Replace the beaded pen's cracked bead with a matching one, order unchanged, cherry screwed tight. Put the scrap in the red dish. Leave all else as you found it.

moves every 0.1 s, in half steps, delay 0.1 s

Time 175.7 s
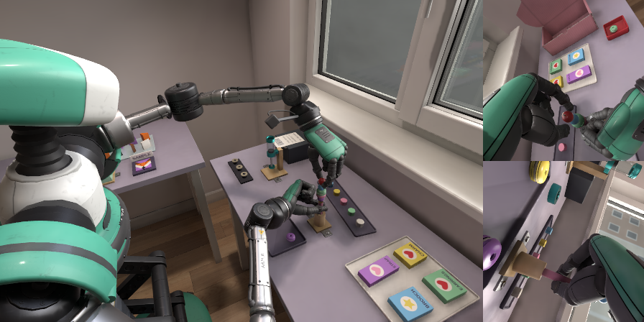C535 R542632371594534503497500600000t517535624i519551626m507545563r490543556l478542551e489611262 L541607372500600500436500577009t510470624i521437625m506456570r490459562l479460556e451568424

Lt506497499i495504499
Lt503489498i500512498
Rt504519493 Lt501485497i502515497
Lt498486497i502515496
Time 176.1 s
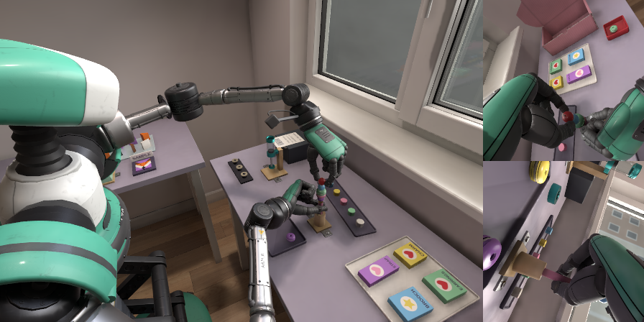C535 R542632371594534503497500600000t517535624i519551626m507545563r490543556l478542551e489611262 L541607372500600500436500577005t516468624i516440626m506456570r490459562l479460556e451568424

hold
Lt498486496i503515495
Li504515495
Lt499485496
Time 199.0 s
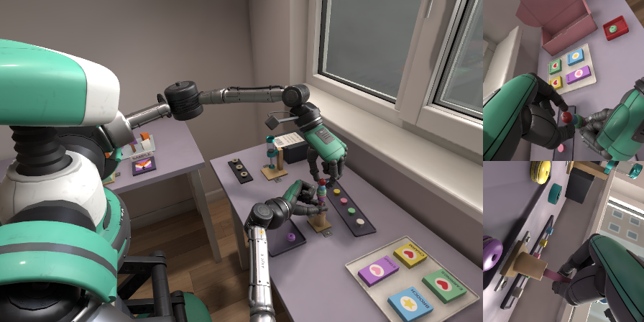C535 R542632371594534503497500600000t516535624i517551626m507545563r490543556l478542551e489611262 L541607372500600500436500577011t514471624i515435625m507456575r490460567l479461561e451567424

Lt501497500i500503500r500500502l500500502
Lt501491499i501509499m500500502
Lt501485497i502515497
Lt498485496i502515496r500500501
hold
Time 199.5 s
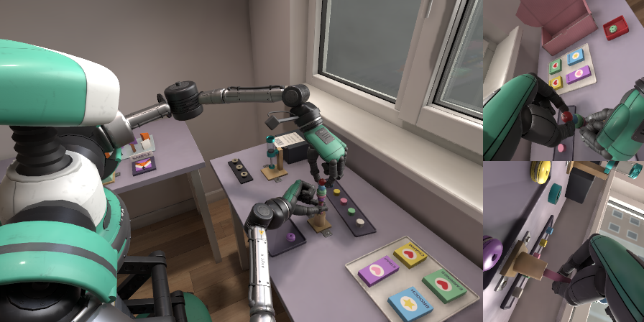C535 R542632371594534502497500600000t516535624i517551626m507545563r490543556l478542551e489611262 L541607372500600500436500577005t515467624i515439625m507456577r490460569l479461562e451567424

Li503514495
Lt500485496
Lt500484496i504514495m499500501l500500501
hold
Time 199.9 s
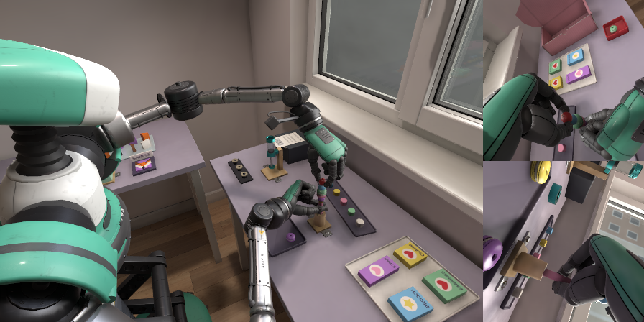C535 R542632371594534503497500600000t516535624i517551626m507545563r490543556l478542551e489611262 L541607372500600500436500577004t511467624i517440625m507456578r490460569l479461562e451567424

Lt501484497i503515496
Lt502484497
Li501515495r500500501
Lt498497500i503503499
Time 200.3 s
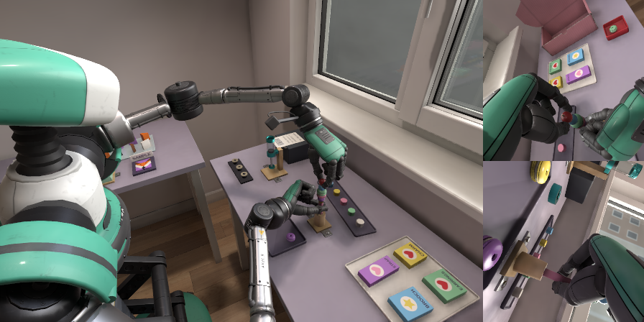C535 R542632371594534503497500600000t516535624i517551626m507545563r490543556l478542551e489611262 L541607372500600500436500577000t505463624i523442626m506456578r490460569l479461563e451567424

Lt497500500i504501499
Lt496502500i504498499
Lt498503500i502497500
Ri503484494 Lt503506500i497494500
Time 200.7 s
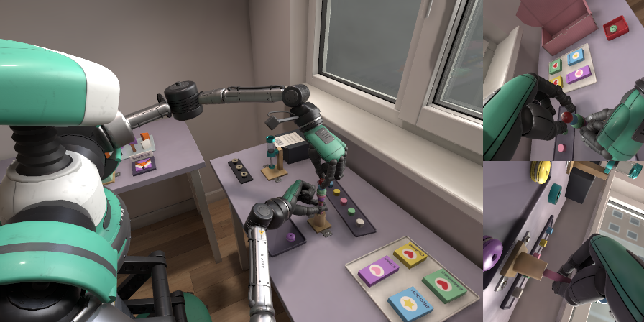C535 R542632371594534503497500600000t516535624i517551626m507545563r490543556l478542551e489611262 L541607372500600500436500577000t501463624i528443625m506456578r490460570l479461563e451567424

Lt510507500i492493500
Lt513506500i488495500
Lt511502500i491499500
Lt506495499i496506499
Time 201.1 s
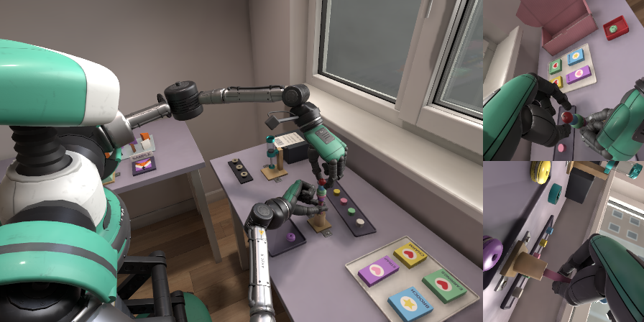C535 R542632371594534503497500600000t516535624i517551626m507545563r490543556l478542551e489611262 L541607372500600500436500577009t512470624i518435625m506456578r490460570l479461563e451567424

Lt503488497i501512497
Lt502485496i502515496
Lt498486496
Li502514496
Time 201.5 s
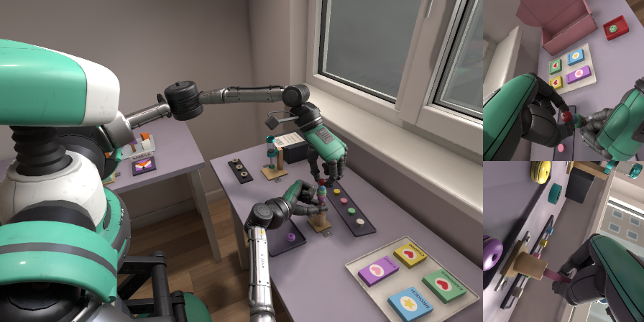C535 R542632371594534502497500600000t516535624i517551626m507545563r490543556l478542551e489611262 L541607372500600500436500577005t515467624i516439625m506456578r490460570l479461563e451567424

Lt498486496
Lt499485496i503514495
Lt500484496i504514495
Lt500483497
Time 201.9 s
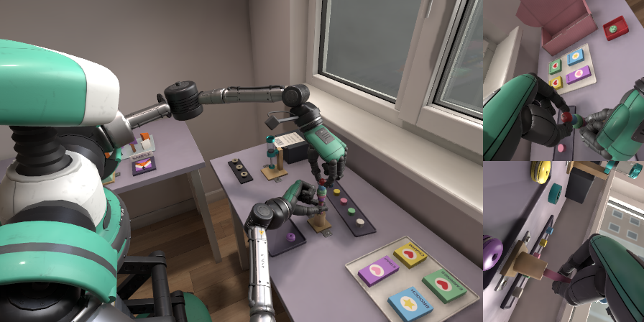C535 R542632371594534502497500600000t516535624i517552626m507545563r490543556l478542551e489611262 L541607372500600500436500577004t511467624i517440625m506456578r490460570l479461563e451567424

Li502515496
Lt504484498i500515496
hold
Lt499499500i503501499
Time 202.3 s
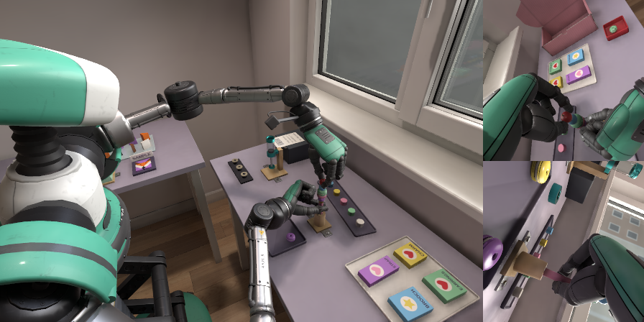C535 R542632371594534502497500600000t516535624i517552626m507545563r490543556l478542551e489611262 L541607372500600500436500577000t503461624i524444626m506456578r490460570l479461563e451567424

Lt497503500i504498500
Li504497500
Lt501506500i499495500
Lt507507500i493493500
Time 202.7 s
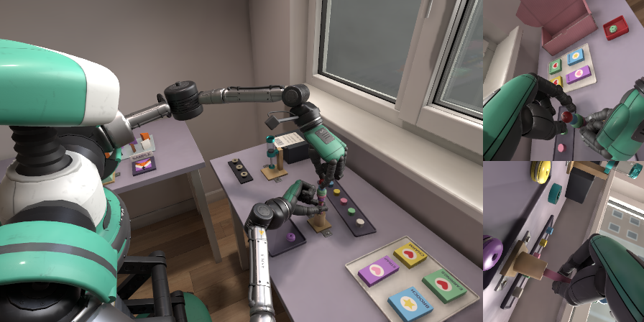C535 R542632371594534503497500600000t516535624i517551626m507545563r490543556l478542551e489611262 L541607372500600500436500577000t501463624i528443625m506456578r490460570l479461563e451567424

Lt512507500i488493500
Lt512505500i489496500
Lt508499499i494503499
Lt504491498i499510498
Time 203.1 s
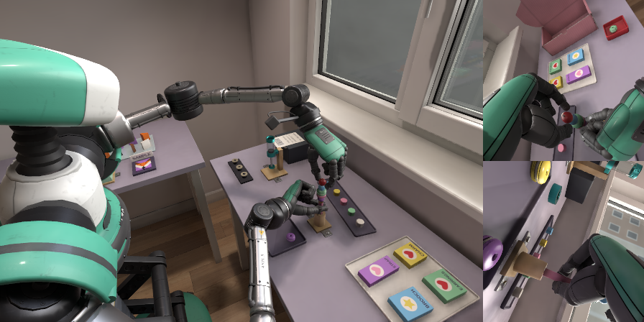C535 R542632371594534503497500600000t516535624i517551626m507545563r490543556l478542551e489611262 L541607372500600500436500577010t513470624i516435625m506456578r490460570l479461563e451567424

Lt502485497i502515497
Lt498486497i502514497
Lt498486497i502514496
Lt498486496
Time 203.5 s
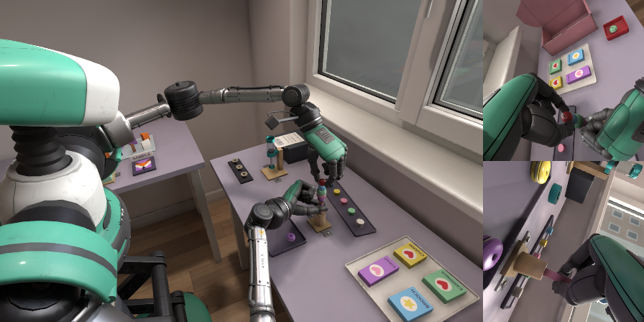C535 R542632371594534502497500600000t516535624i517552626m507545563r490543556l478542551e489611262 L541607372500600500436500577004t514467624i516439626m506456578r490460570l479461563e451567424

Lt499485496i503514495
Li504514495
Lt500484496i505515495
Lt501483496
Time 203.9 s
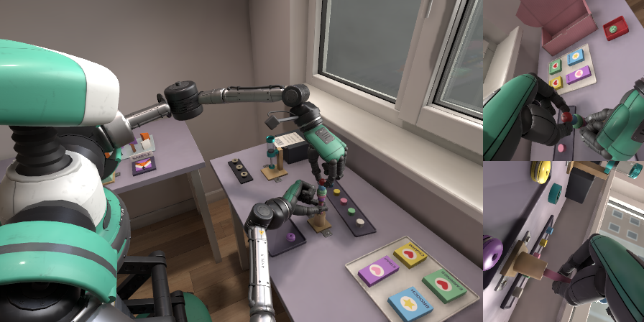C535 R542632371594534502497500600000t516535624i517552626m507545563r490543556l478542551e489611262 L541607372500600500436500577004t510466624i518440626m506456578r490460570l479461563e451567424

Li501515495
Lt504485497i499515495
Lt498498501i502503500
Lt497501501i504500500
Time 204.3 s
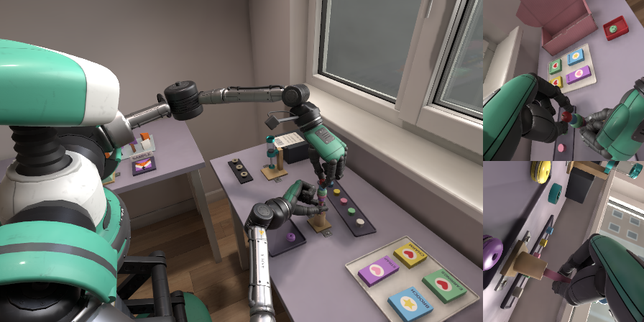C535 R542632371594534502497500600000t516535624i517552626m507545563r490543556l478542551e489611262 L541607372500600500436500577000t503461623i525444625m506456578r490460570l479461563e451567424

Lt497503501i504498500
Lt500504500i502496500
Lt505506500i496494500
Rt501519493 Lt511507500i490493500
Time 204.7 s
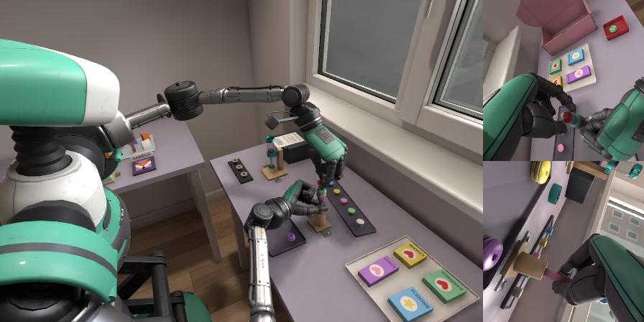C535 R542632371594534503497500600000t516535624i517551626m507545563r490543556l478542551e489611262 L541607372500600500436500577001t501464625i528441625m506456578r490460570l479461563e451567424

Lt513506500i488495500
Lt509501499i492499499
Lt505494498i497507498
Lt502487497i501513497
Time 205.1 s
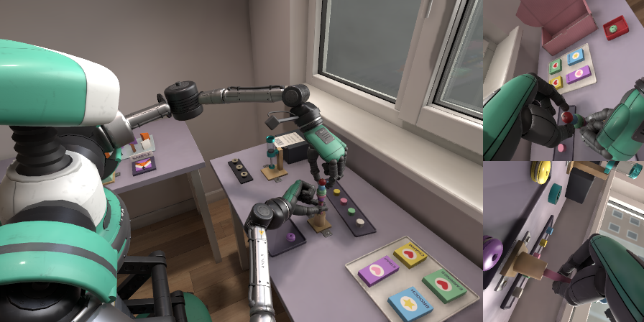C535 R542632371594534503497500600000t516535624i517551626m507545563r490543556l478542551e489611262 L541607372500600500436500577009t514470624i516436625m506456578r490460570l479461563e451567424

Lt502485497i502515497
Lt498486496
Lt498486496i502514496
Lt498485496i503514495
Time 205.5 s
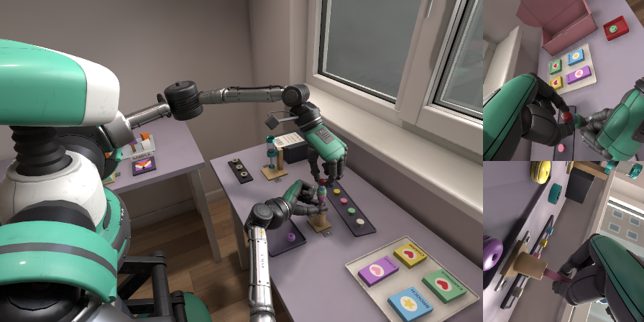C535 R542632371594534502497500600000t516535624i517552626m507545563r490543556l478542551e489611262 L541607372500600500436500577004t514467624i516439626m506456578r490460570l479461563e451567424

Lt499485496
Lt500484496i503514495
Lt501483496i502514495
Li502515496
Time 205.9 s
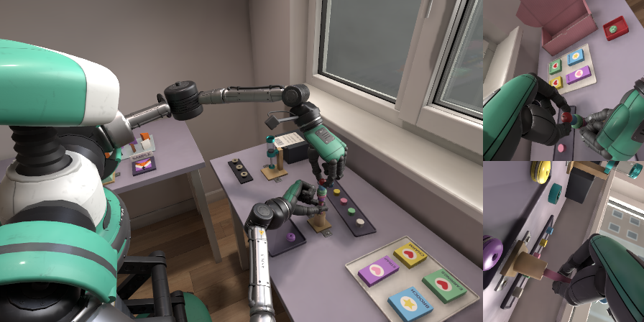C535 R542632371594534502497500600000t516535624i517552626m507545563r490543556l478542551e489611262 L541607372500600500436500577002t508466624i519441625m506456578r490460570l479461563e451567424

Lt505484497
Li499514495
Lt498500500i503501499
Lt496502500i505498499
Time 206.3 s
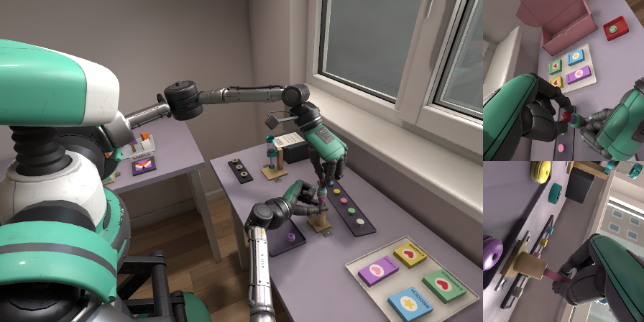C535 R542632371594534502498500600000t516535624i517552626m507545563r490543556l478542551e489611262 L541607372500600500436500577000t504461624i524444626m506456578r490460570l479461563e451567424

Lt498503501i504497500
Lt502506500i499494500
Lt508507500i492493500
Lt513507500i488494500
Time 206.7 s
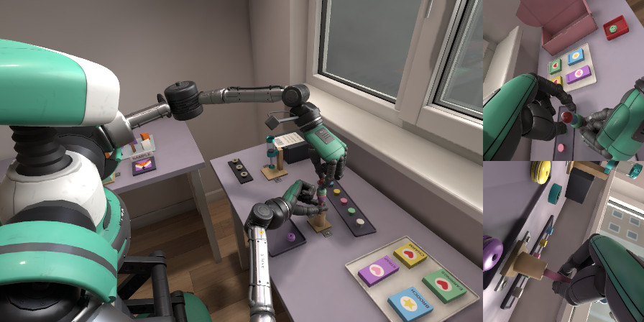C535 R542632371594534503497500600000t515535624i517552626m507545563r490543556l478542551e489611262 L541607372500600500436500577003t502465624i527440625m506456578r490460570l479461563e451567424

Lt511503500i490498500
Lt507497499i495504499
Lt503489498i499511498
Lt502485497i502515497
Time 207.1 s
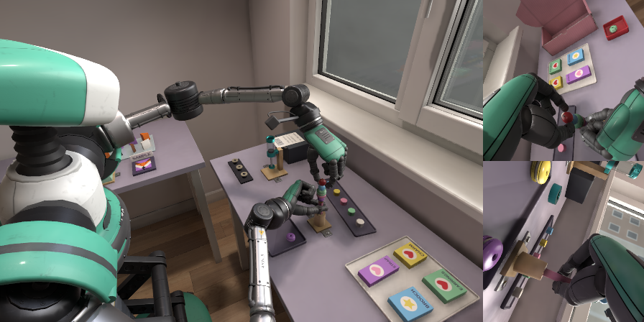C535 R542632371594534503497500600000t516535624i517552626m507545563r490543556l478542551e489611262 L541607372500600500436500577008t514469624i516437625m506456578r490460570l479461563e451567424

Lt498486497i502514497
Lt498486496i502514496
Li502514495
Lt500485496i503514495
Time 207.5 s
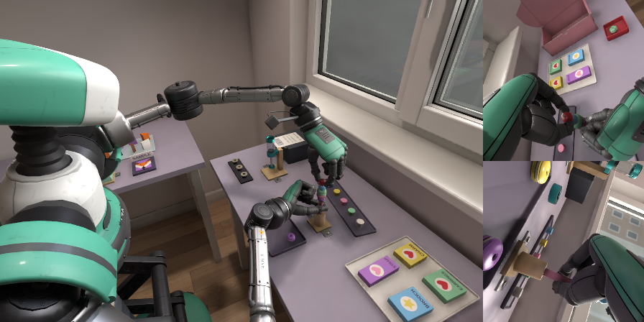C535 R542632371594534502497500600000t516535624i517552626m507545563r490543556l478542551e489611262 L541607372500600500436500577004t512467624i516440626m506456578r490460570l479461563e451567424

Lt500484496i504514495
Lt501483496i504514495
hold
Lt504484497i501515495
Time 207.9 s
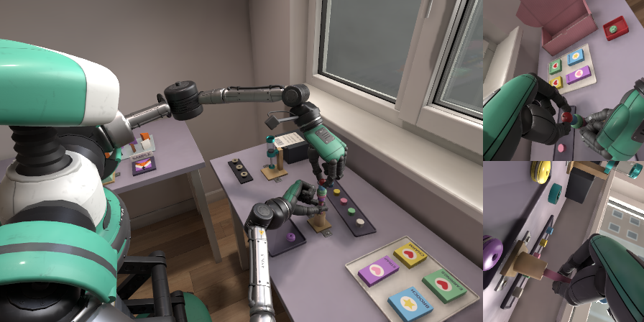C535 R542632371594534502497500600000t516535624i517552626m507545563r490543556l478542551e489611262 L541607372500600500436500577000t507464624i522441625m506456578r490460570l479461563e451567424

Lt504485498
Lt498499501i503502500
Lt497503500i504499500
Lt498504500i504498500
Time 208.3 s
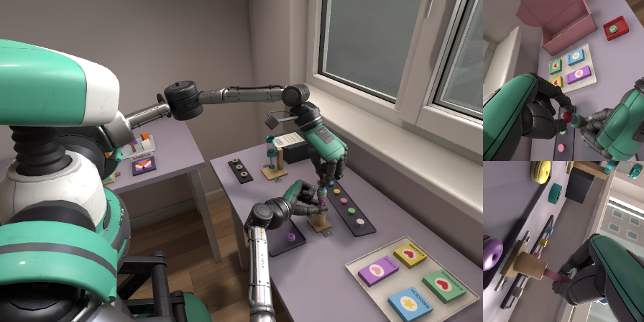C535 R542632371594534502497500600000t516535624i517552626m507545563r490543556l478542551e489611262 L541607372500600500436500577000t502460624i526444625m506456578r490460570l479461563e451567424

Lt500505500i500496500
Lt506507500i495493500
Lt511508500i489493500
Lt512506500i488495500
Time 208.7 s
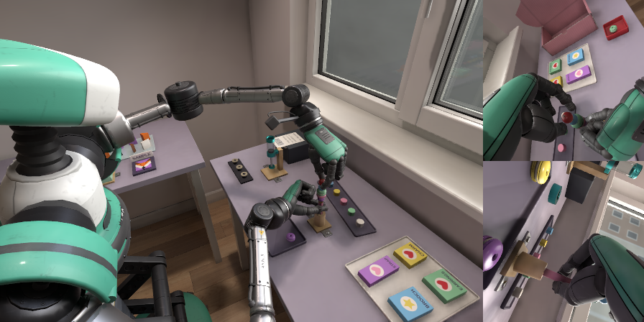C535 R542632371594534503497500600000t515535624i517552626m507545563r490543556l478542551e489611262 L541607372500600500436500577005t505467624i525438625m506456578r490460570l479461563e451567424

Lt508500500i492501500
Lt505492498i498508498
Lt502485497i501515497
Lt499485496i502515496
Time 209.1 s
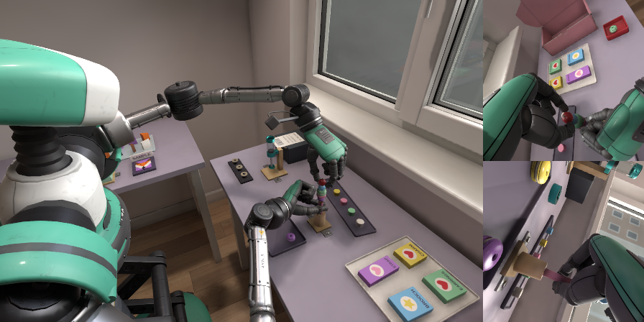C535 R542632371594534502497500600000t515535624i517552626m507545563r490543556l478542551e489611262 L541607372500600500436500577006t514468624i516438625m506456578r490460570l479461563e451567424

hold
Lt499486496i503514495
Lt500485496
Lt500485496i504514495
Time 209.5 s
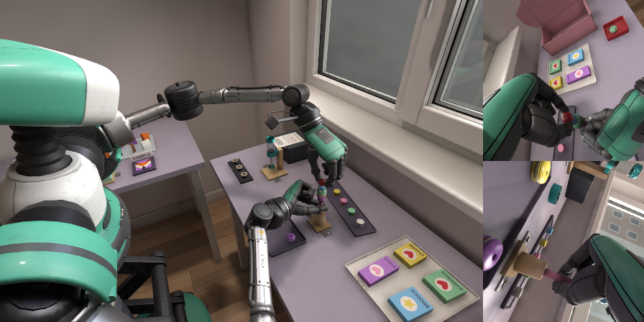C535 R542632371594534502497500600000t515535624i517552626m507545563r490543556l478542551e489611262 L541607372500600500436500577004t512467624i516440625m506456578r490460570l479461563e451567424

Lt501484496
Lt501483497i503514496
Li502515495
Lt504484497
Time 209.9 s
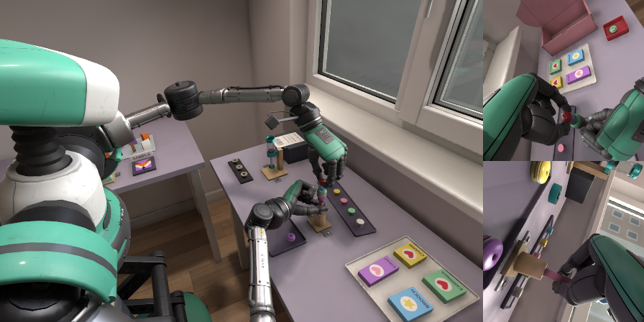C535 R542632371594534502497500600000t516535624i517552626m507545563r490543556l478542551e489611262 L541607372500600500436500577000t506464624i522441626m506456579r490460570l479461563e451567424

Lt498498500i502503500
Lt498501501i503500500
Lt497503501i504498500
Lt499503500i502497500
